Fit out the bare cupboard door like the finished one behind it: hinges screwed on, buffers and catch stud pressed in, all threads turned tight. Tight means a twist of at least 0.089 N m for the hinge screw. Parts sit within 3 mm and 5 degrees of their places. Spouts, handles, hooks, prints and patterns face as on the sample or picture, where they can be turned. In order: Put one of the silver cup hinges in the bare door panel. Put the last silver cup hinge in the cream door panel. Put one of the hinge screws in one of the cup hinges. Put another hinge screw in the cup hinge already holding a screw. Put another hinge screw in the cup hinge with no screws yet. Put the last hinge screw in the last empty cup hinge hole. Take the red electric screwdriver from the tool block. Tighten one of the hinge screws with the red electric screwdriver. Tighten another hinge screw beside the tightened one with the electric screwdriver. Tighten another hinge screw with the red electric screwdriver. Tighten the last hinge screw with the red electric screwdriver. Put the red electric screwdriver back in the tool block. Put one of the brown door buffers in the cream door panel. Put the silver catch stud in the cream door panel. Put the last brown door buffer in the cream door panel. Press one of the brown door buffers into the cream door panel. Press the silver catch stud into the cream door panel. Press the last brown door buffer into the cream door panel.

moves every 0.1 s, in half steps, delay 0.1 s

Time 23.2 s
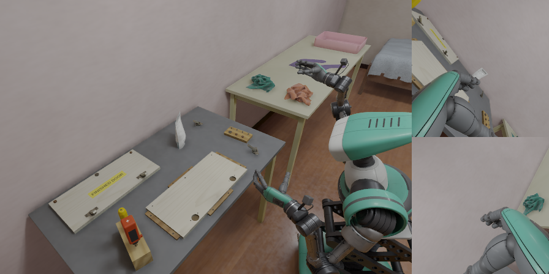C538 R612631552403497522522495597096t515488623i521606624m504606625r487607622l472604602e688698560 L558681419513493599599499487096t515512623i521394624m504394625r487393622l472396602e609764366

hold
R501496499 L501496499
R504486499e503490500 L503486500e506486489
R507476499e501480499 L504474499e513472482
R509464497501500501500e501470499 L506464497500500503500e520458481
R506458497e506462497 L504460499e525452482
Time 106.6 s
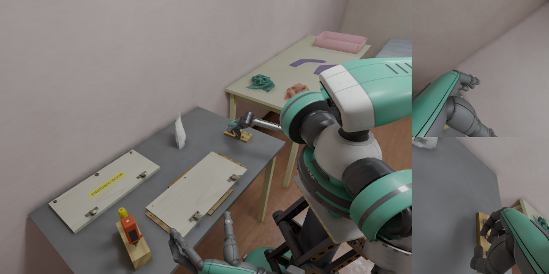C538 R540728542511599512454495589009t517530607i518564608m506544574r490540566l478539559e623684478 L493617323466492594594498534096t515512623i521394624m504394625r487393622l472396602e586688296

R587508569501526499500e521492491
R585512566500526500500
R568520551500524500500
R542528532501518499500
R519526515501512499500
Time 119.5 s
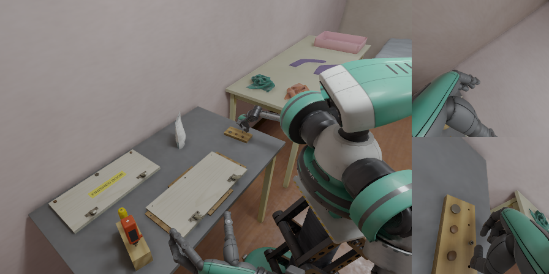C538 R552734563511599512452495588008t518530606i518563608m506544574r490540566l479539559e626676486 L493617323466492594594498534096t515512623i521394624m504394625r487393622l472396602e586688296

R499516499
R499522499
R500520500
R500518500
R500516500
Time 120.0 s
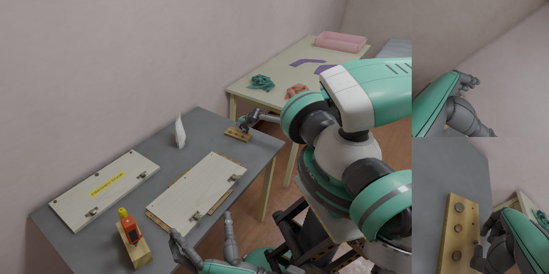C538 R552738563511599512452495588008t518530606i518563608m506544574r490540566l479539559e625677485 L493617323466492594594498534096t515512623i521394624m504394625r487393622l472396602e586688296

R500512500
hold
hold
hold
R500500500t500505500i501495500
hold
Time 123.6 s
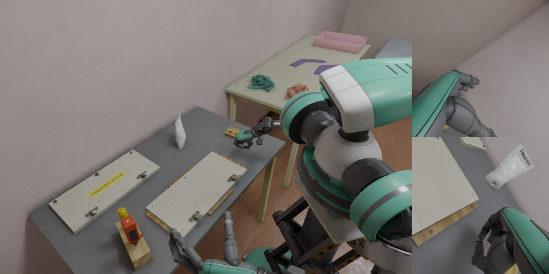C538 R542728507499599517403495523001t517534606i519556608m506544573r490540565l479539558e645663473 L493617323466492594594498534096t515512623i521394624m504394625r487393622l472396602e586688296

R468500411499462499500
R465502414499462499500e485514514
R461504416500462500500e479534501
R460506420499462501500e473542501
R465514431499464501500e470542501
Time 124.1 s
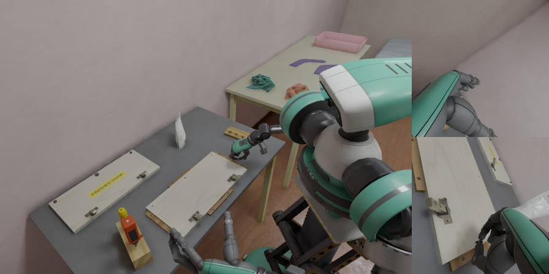C538 R533729484493599515401495488001t517534606i519556608m506544573r490540565l479539558e641667476 L493617323466492594594498534096t515512623i521394624m504394625r487393622l472396602e586688296

R472526447499468499500e472542496
R484530468500476500500e478532491
R493530487500484500500e487516498
R500520497499492501500e494504503
hold
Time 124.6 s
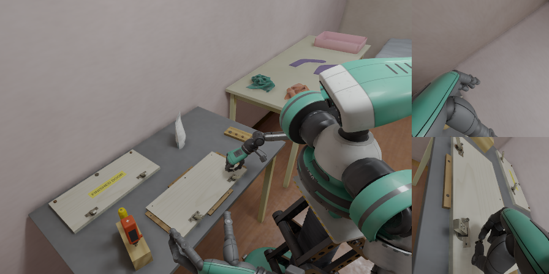C538 R528735475490599513406495466001t517534606i519556608m506544573r490540565l479539558e636674475 L493618323466492594594498534096t515512623i521394624m504394625r487393622l472396602e586688296

hold
hold
R503506497
R506512492
R507514493
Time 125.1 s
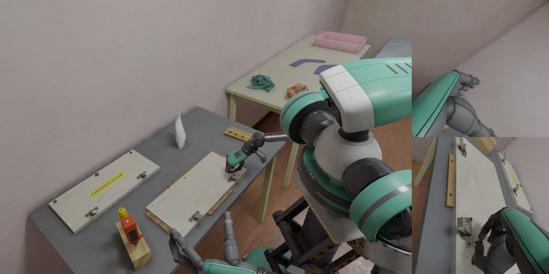C538 R528737474489599512406494465001t517534606i519556608m506544573r490540565l479539558e637674474 L493617323466492594594498534096t515512623i521394624m504394625r487393622l472396602e586688296

R504512496
hold
hold
hold
R500502500
R500504500
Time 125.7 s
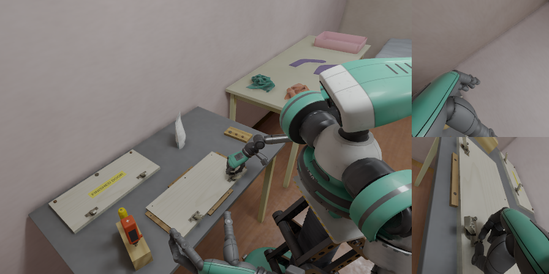C538 R529739473490599512406494465001t517534606i519556608m506544573r490540565l479539558e637674474 L493617323466492594594498534096t515512623i521394624m504394625r487393622l472396602e586688296

R500504500
R500502500
R500502500
hold
hold
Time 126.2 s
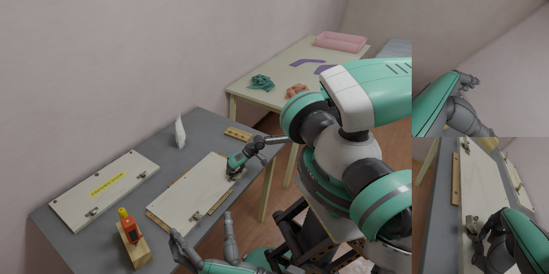C538 R529740473490599512406494465001t517534606i519556608m506544573r490540565l479539558e637674474 L493617323466492594594498534096t515512623i521394624m504394625r487393622l472396602e586688296

hold
R500502500
hold
R500502500
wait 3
R500500500
R500502500
R500502500499500499500
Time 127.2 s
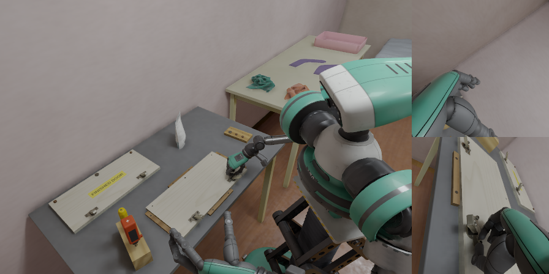C538 R529740473489599512406494465001t518534606i519555608m506544572r490540565l479539558e637674474 L493617323466492594594498534096t515512623i521394624m504394625r487393622l472396602e586688296

hold
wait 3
Rt500499500i500501500
Rt500498500i500502500
Rt500497500i500503500
Rt500497500i499503500
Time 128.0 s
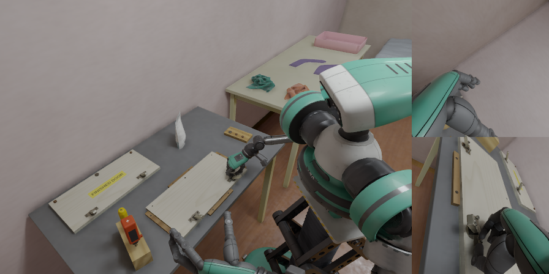C538 R529740473490599512406495465003t517532606i519557608m506544572r490540565l479539558e637674474 L493617323466492594594498534096t515512623i521394624m504394625r487393622l472396602e586688296

Rt500495501i499507500m500500501
Rt500498500r500500501l500500501
hold
Rm500500501
Ri500501500
hold
R500498500
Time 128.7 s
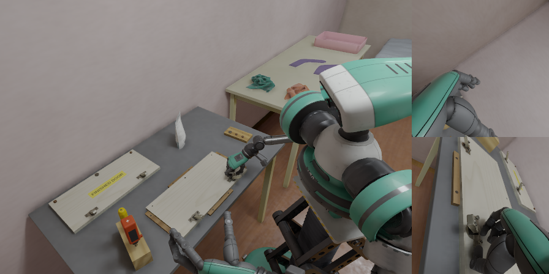C538 R529740473490599512406495465010t518529606i518565608m506544574r490540566l478539559e637674474 L493617323466492594594498534096t515512623i521394624m504394625r487393622l472396602e586688296

R500490500
R500480500
R499474499497502500500
R493468496494504500500
R475460480487508501500
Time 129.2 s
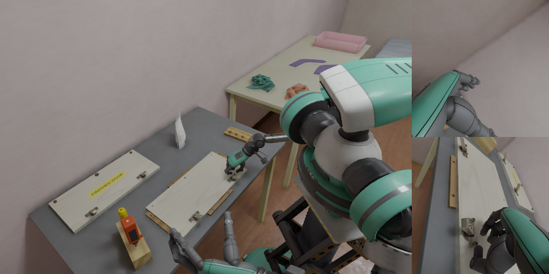C538 R528735473490599510406494467010t518529606i518565608m506544574r490540566l478539559e637674475 L493617323466492594594498534096t515512623i521394624m504394625r487393622l472396602e586688296

R456452462479512501500
R438450446473516501500
R427450437472518502500
R421452431472518502500
R421452431469518502500
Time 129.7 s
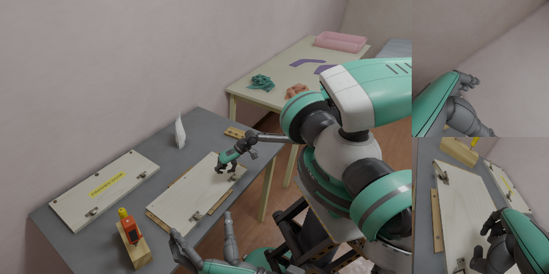C538 R512723458489599489402487482010t518529606i518565608m506544574r490540566l478539559e624687472 L493617323466492594594498534096t515512623i521394624m504394625r487393622l472396602e586688296

R420454430469518502500e418552484
R421456429469518502500e417542491
R423456430472518502500e417538479
R423456430472520502500e417536465
R421458429469520502500e416526475
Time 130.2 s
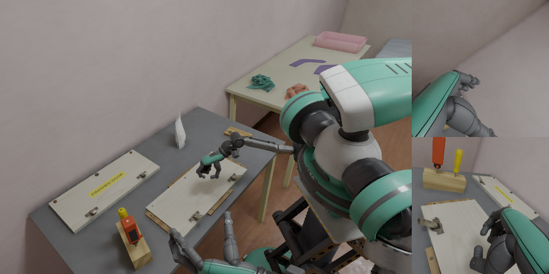C538 R491711439484592465401484503010t518529606i518565608m506544574r490540566l478539559e602698466 L493617323466492594594498534096t515512623i521394624m504394625r487393622l472396602e586688296

R421460429469518502500e419522472
R420462430470518503500e420516471
R420462427470518503500e420510471
R420462427470518503500e423502480
R421464429469520502500e424498478
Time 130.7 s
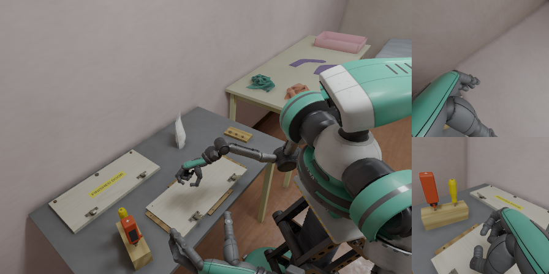C538 R470701419475580445404486523010t518529606i518565608m506544574r490540566l478539559e580702460 L493618323466492594594498534096t515512623i521394624m504394625r487393622l472396602e586688296

R421466429469520502500e426494471
R421468426470518503500e427490473
R420468424470518503500e424482478
R421470426470520503500e424478481
R423476427472520502500e428474480
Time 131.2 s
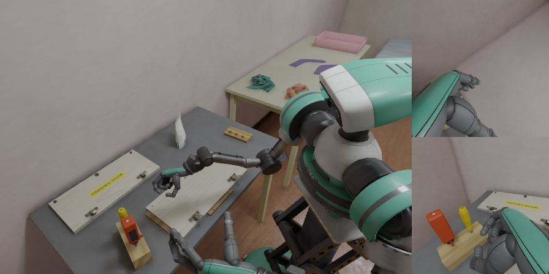C538 R449692399464563431409494542010t518529606i518565608m506544574r490540566l478539559e560698453 L493617323466492594594498534096t515512623i521394624m504394625r487393622l472396602e586688296

R428484430472518502500e436472476
R445494442477514502500e452478479
R466506458484508501500e471486484
R485508478493504501500e487494493
hold
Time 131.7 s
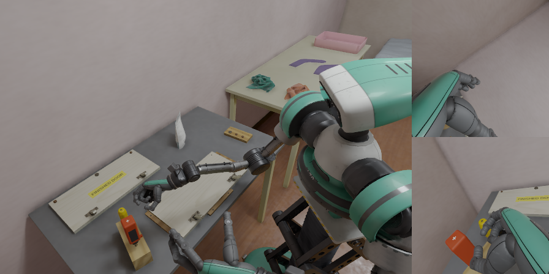C538 R436690385456550426414501552010t518529606i518565608m506544574r490540566l478539559e549693449 L493618323466492594594498534096t515512623i521394624m504394625r487393622l472396602e586688296

hold
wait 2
R500500500
Rt500500501i500501502m500500501
Rt501493509i499509511m499501512r500499505l501500501
Rt501479517i500525517m498509532r499502527l501498514
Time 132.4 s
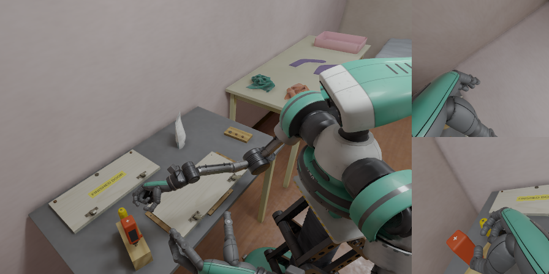C538 R436690386455550426414501552011t518529607i518566609m506544575r490540566l478539559e549693449 L493618323466492594594498534096t515512623i521394624m504394625r487393622l472396602e586688296

Rt500469517i502533514m498537547r496528551l499510538
Rt498469508i504527505m498559537r496561549l494542547
Rt497478500m499553518r498560528l492562529
Ri502506498m500526502r501535506l494552507
Rm500510499r501516498l498528494
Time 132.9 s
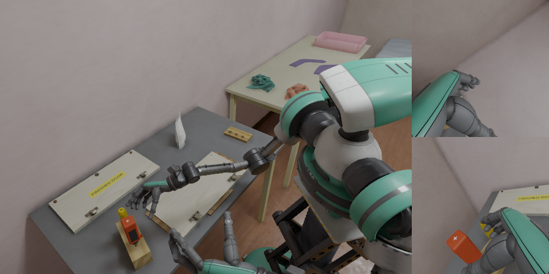C538 R436690386455550426414501552094t516490624i520599626m504601626r487596623l473586609e549693449 L493618323466492594594498534096t515512623i521394624m504394625r487393622l472396602e586688296

Rr500508498l500511495
R496504493t499506501i500498500m500494500r500497499l501494503e494496500
R488514478t499512501i500491500m500487500r500489500e483490500
R478524465t500515501m500487500r500488500l500494503e475484494
R474530458t500506500i501495498m500495500r500496500l500496502e469482488
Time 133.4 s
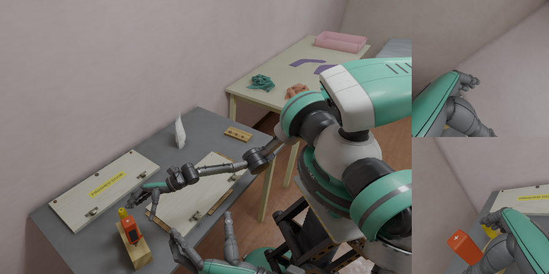C538 R434692383455550426414501552083t515497624i520594627m504596625r487596622l473594607e546691448 L493617323466492594594498534096t515512623i521394624m504394625r487393622l472396602e586688296

R476528460t500505500i500500499m500496500r500496500e469480485
R478526463t500501500i500501500m500499500r500497500e471480486
R481520466t500503500e472478485
R481522466i500497500m500498500e474478484
R481520468i500499500m500499500e475478480
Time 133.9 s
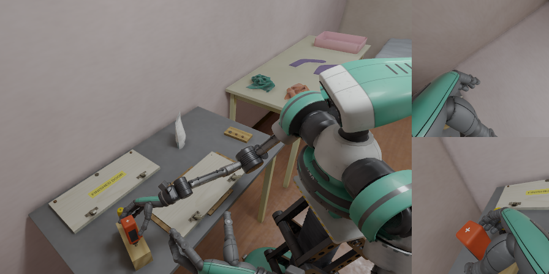C538 R428699373455550426414500552073t515504624i521593626m504591625r487591622l472591608e539686444 L493617323466492594594498534096t515512623i521394624m504394625r487393622l472396602e586688296

R481520471t500501500
R486514477i501500500
Ri500498500m500499500
hold
Ri500498500
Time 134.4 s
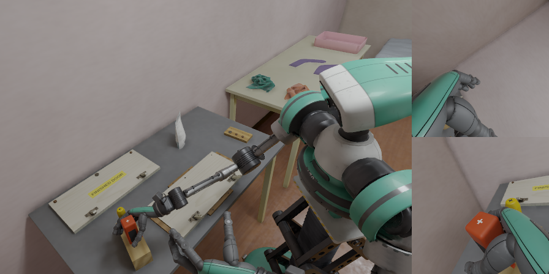C538 R425703367455550426414500552070t515505624i521591625m504590625r487590622l472591608e536683440 L493618323466492594594498534096t515512623i521394624m504394625r487393622l472396602e586688296

hold
Rt500505500i500496500m500495500r500495500l500494501
Ri500495500
Rt500505500m500495500r500495500l500494500
Rt500504500i500495500m500495500r500495500l500496500
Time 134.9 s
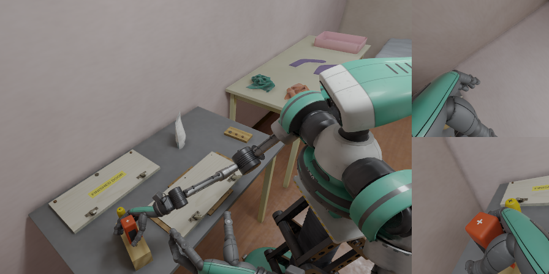C538 R425703367455550426415500552061t515509624i521586625m504585625r488586622l472586609e536683440 L493618323466492594594498534096t515512623i521394624m504394625r487393622l472396602e586688296

Rt500504500i500495500m500495500r500495500l500496500
Rt500504500i500495500m500495500r500495500l500495500
Rt500504500i500495500m500495500r500495500
Rt500504500i500495500m500495500r500495500l500496500
Rt500504500i500495500m500495500r500495500l500495500
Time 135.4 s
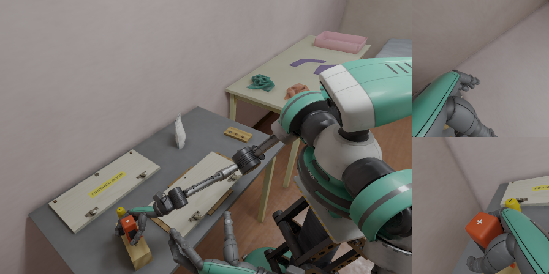C538 R425703367455550426415500552049t515514624i521578625m504578625r488579622l472579609e536684440 L493617323466492594594498534096t515512623i521394624m504394625r487393622l472396602e586688296

Rt500504500i500495500m500495500r500500499l500495500
Rt500504500i500495500m500495500r500501500l500495500
Rt500504500i500495500m500495500l500501500
Rt500504500i500495500m500495500l500501500
Rt500504500i500495500m500495500
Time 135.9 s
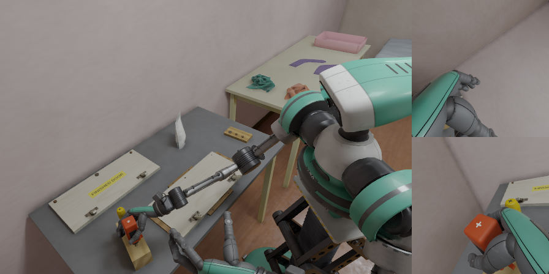C538 R425703367455550426414500552035t515520624i521571626m504570625r488579622l472575609e536683440 L493617323466492594594498534096t515512623i521394624m504394625r487393622l472396602e586688296

Rt500504500i500494500m500495500
Rt500504500i500494500m500495500
Rt500504500i500494500m500495500
Rt500499500i500500499m500495500
Ri500501499m500495500
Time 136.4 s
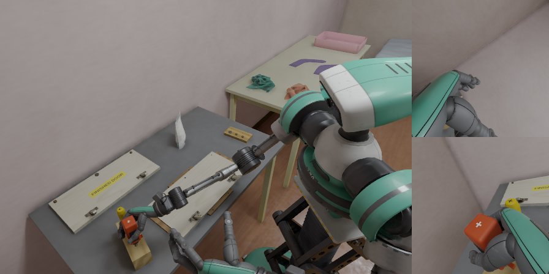C538 R425703367455550426415500552023t515525625i521564626m504562625r488579622l472576609e536683440 L493618323466492594594498534096t515512623i521394624m504394625r487393622l472396602e586688296

Rm500498500
Rt500509498i500494499m500499499r500499500
Rt501517496i500490498m500497498r500498499l500499500
Rt502522494i499487497m500495497r500497499
Rt501516496m500494497
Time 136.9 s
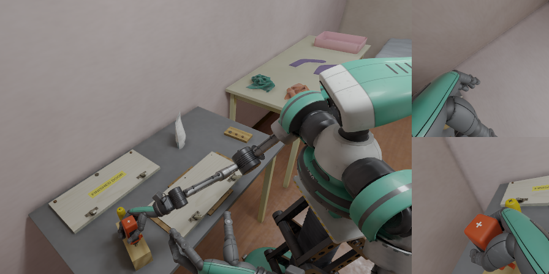C538 R425703367455550426414500552015t515531623i521561624m504560625r488577621l472575609e536683440 L493618323466492594594498534096t515512623i521394624m504394625r487393622l472396602e586688296

Ri499489497m501493497r500497500l500498500
Rm501494498
hold
Rm500496499
hold
R500490500
R500472500
R500452500
R501440501e484486515
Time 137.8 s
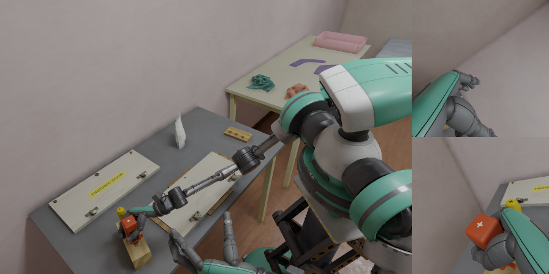C538 R424700367455550426415500552013t515531623i521560624m504559624r488575621l472574609e535683440 L493618323466492594594498534096t515512623i521394624m504394625r487393622l472396602e586688296

R501436501e477478522
R500436503e475476521
R500442500e481480512
R500450500e486484505
R501462499
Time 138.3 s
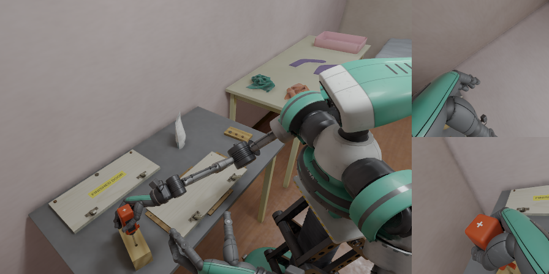C538 R424685367455550426415501552013t515531623i521560624m504559624r488575621l472574609e531678444 L493618323466492594594498534096t515512623i521394624m504394625r487393622l472396602e586688296

R501480501
Rt502513496m500497499r500497500l501498500
hold
hold
R505486514501498499500
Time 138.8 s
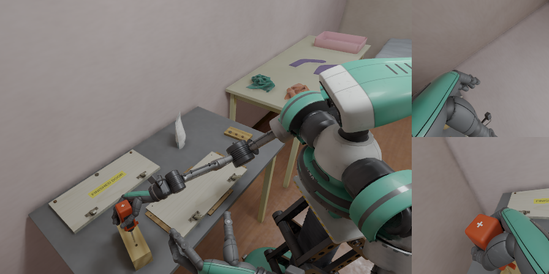C538 R424682367455550426415501552013t515531623i521560624m504558624r487575622l472574609e530678444 L493618323466492594594498534096t515512623i521394624m504394625r487393622l472396602e586688296

R512476533501496499500
R522478564500492500500
R534488589500488500500
R547492605500486500500e535502616
R557494603500486500500i500491497r500497499e545494623
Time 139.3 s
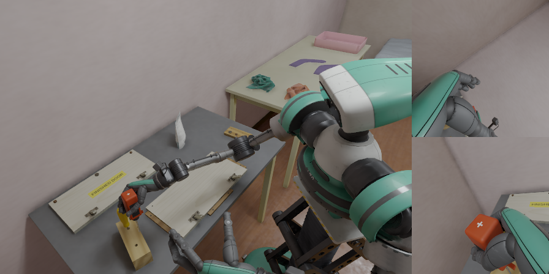C538 R430678381460550423411501547013t515531623i521560624m504558624r487574622l472574609e535679463 L493618323466492594594498534096t515512623i521394624m504394625r487393622l472396602e586688296

R567496599501484499500
R572498594501484499500
R577498590500484500500
R581502586499484499500
R584502583500484497500e576422612
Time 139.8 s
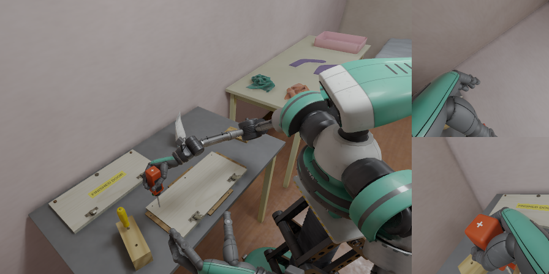C538 R448678406470550419406501535012t516531623i521559624m504558624r487574621l472574609e552672493 L493618323466492594594498534096t515512623i521394624m504394625r487393622l472396602e586688296

R581502577501486499500e574400604
R561500553500488500500
R536500526
R521498516501496499500
R518500516501496499500t501513497i499493498m500498500
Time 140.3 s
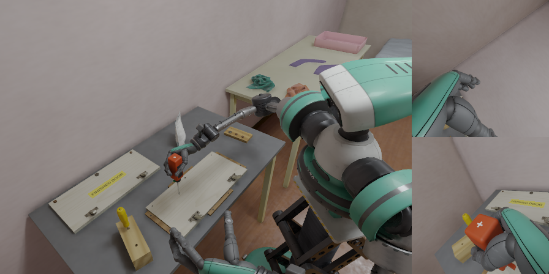C538 R464679420478550416404501526012t516531623i521559624m504558624r487574621l472574609e564655509 L494617323466492594594498534096t515512623i521394624m504394625r487393622l472396602e586688296

R518500516
R519498517500498500500
R521498516500496500500e507440516
R521500516e507442513
R518500516501496499500
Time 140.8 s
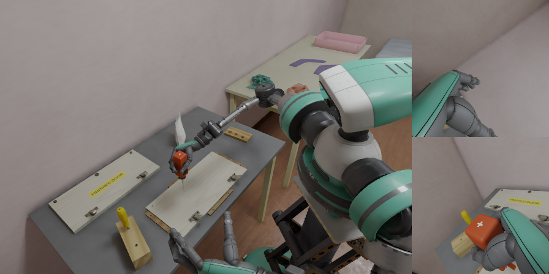C538 R468679424480550416403502524013t515531623i520559624m504559625r487574621l472573609e567642513 L493617323466492594594498534096t515512623i521394624m504394625r487393622l472396602e586688296

R524500513501496499500
R533500518500494500500
R540500531500494500500
R543500537500494500500
R546500537501492501500
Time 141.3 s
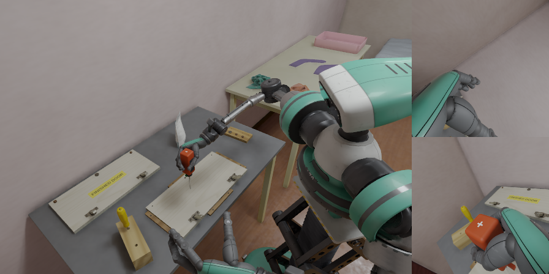C538 R476680430484550415402502520013t515531623i520559624m504559625r487574621l472573609e578644515 L493618323466492594594498534096t515512623i521394624m504394625r487393622l472396602e586688296

R561502550503490500500e596550491
R582504560501488499500e628590467
R596504563500486500500e637608441
R600504562500484500500e622588431
R600506562500484500500e602568425
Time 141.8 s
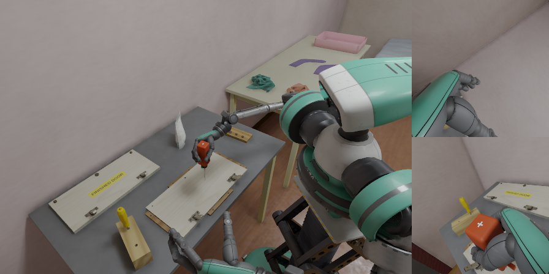C538 R496681444492551414401502511013t515531623i520559624m504559625r487574621l472573609e608664505 L493618323466492594594498534096t515512623i521394624m504394625r487393622l472396602e586688296

R597506562501484499500e588548427
R596510561501484499500e571542427
R595518559500482497500e557528438
R588534555499482499500e538526444
R572548547499482499500e521526455
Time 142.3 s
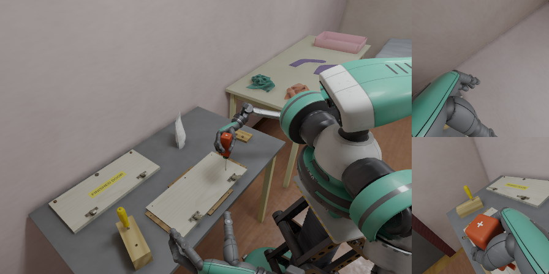C538 R522684461503551414400502498013t515531623i520559624m504559625r487574621l472573609e627673487 L493617323466492594594498534096t515512623i521394624m504394625r487393622l472396602e586688296

R546554528500484497500e505522473
R519548512t501512497e496512490
R504530502501494499500e494506500
Re497502503
hold
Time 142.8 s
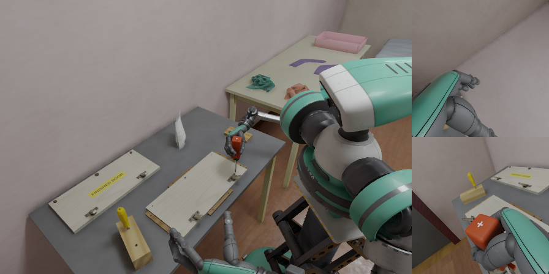C538 R530695466511551414401503489013t515531623i520559624m504559625r487574621l472573609e628676483 L493618323466492594594498534096t515512623i521394624m504394625r487393622l472396602e586688296

hold
R497500500
R494502500
R494500500
hold
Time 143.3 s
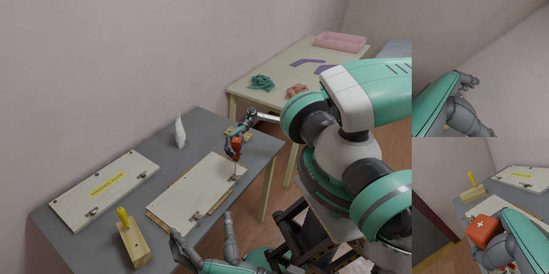C538 R530696466511551415401503489013t515531623i520559624m504559625r487574621l472573609e627677484 L493617323466492594594498534096t515512623i521394624m504394625r487393622l472396602e586688296

hold
hold
R500502500
R500504500
R500506500
R500504500
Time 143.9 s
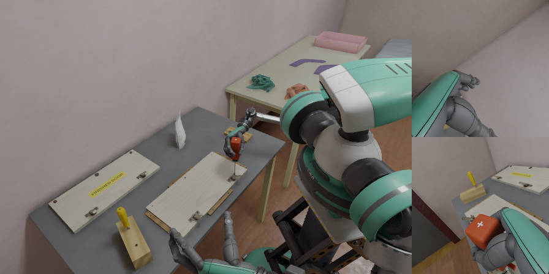C538 R529696466511551415401503489013t515531623i520559624m504559625r487574621l472573609e627677483 L493617323466492594594498534096t515512623i521394624m504394625r487393622l472396602e586688296

R500504500
R500506500
R500508500
R501508501
R501508501t499512497i500493498m500499499r501497499
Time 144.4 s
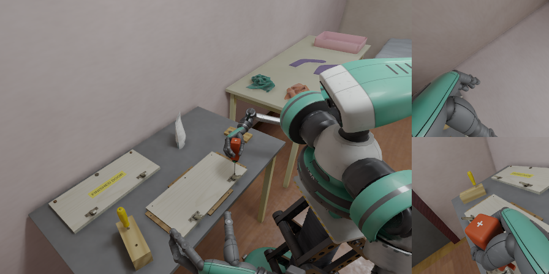C538 R529697466511551415401502489013t516531623i520559624m504558625r487574621l473573609e627677483 L494617323466492594594498534096t515512623i521394624m504394625r487393622l472396602e586688296

R501508501
hold
hold
hold
R501508501
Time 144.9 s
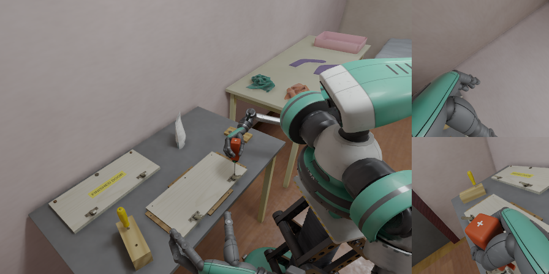C538 R529698466511551415401502489013t516531623i521559624m504559624r488574621l473573609e627677483 L494618323466492594594498534096t515512623i521394624m504394625r487393622l472396602e586688296

hold
hold
R500508500
hold
hold
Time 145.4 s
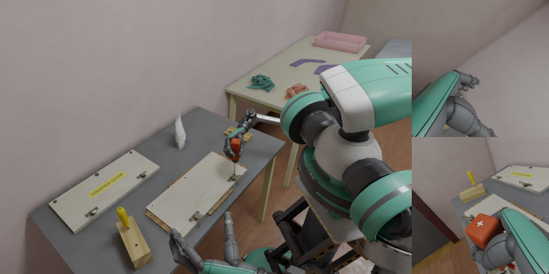C538 R529698466511551415401502489013t516531623i521559624m504559624r488574621l473573609e627677483 L494617323466492594594498534096t515512623i521394624m504394625r487393622l472396602e586688296

R501508501
hold
R503508500
hold
hold
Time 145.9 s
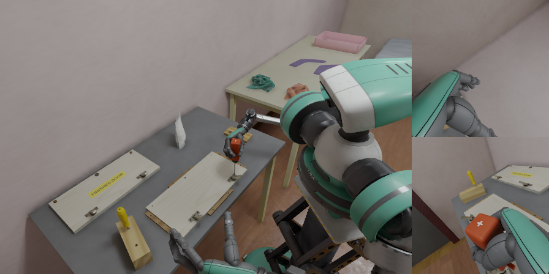C538 R529698466511551415401502489013t516531623i521559624m504559624r488574621l473573609e627677483 L494617323466492594594498534096t515512623i521394624m504394625r487393622l472396602e586688296

R501508501
hold
R500508500t498511498m500499501r499497499
hold
R501508501
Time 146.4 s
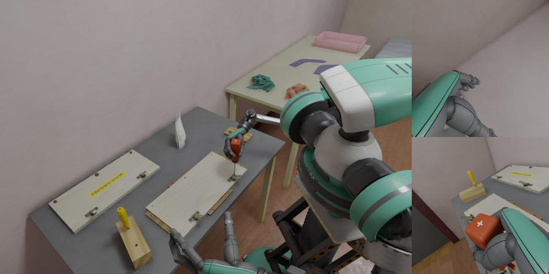C538 R529698465511551415401502489013t516531623i521559624m504559625r488574621l473573609e627677483 L494617323466492594594498534096t515512623i521394624m504394625r487393622l472396602e586688296

R501508501
R501508501
Ri500493499m500498499
R501508501
hold
